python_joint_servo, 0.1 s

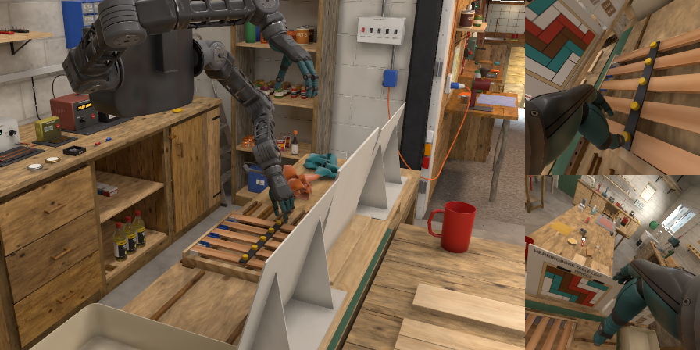R joints 121 17 -100 84 -95 77 -112, 592 9 591, 0 0 -100, 100 0 0, 96, tips 15 -12 123, 21 106 124, 4 106 125, -13 107 122. L joints 4 51 -45 117 11 -52 33, 414 204 102, 6 13 -99, -90 43 0, 27, tips 17 -19 125, 15 -78 126, 6 -44 75, -10 -40 66. Torso joints 603. Base. Camera 1385 -1105 866, -59 73 -35, 77 63 2
right.servo_j([2.111, 0.293, -1.751, 1.470, -1.652, 1.351, -1.947])
right.gripper.move(0.096)
right.move_thumb(0.015, -0.012, 0.123)
right.move_index(0.021, 0.106, 0.124)
right.move_middle(0.004, 0.106, 0.125)
right.move_ring(-0.013, 0.107, 0.122)
left.servo_j([0.072, 0.887, -0.787, 2.044, 0.189, -0.907, 0.567])
left.gripper.move(0.027)
left.move_thumb(0.017, -0.019, 0.125)
left.move_index(0.015, -0.078, 0.126)
left.move_middle(0.006, -0.044, 0.075)
left.move_ring(-0.010, -0.040, 0.066)
torso.move(0.603)
base.move(0.000, 0.000, 0.000)

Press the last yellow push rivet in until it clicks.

right.servo_j([2.110, 0.293, -1.752, 1.471, -1.653, 1.350, -1.946])
left.servo_j([0.031, 0.965, -0.753, 2.141, 0.203, -0.927, 0.598])
left.gripper.move(0.070)
left.move_thumb(0.016, 0.012, 0.123)
left.move_index(0.015, -0.105, 0.124)
left.move_middle(0.006, -0.044, 0.074)
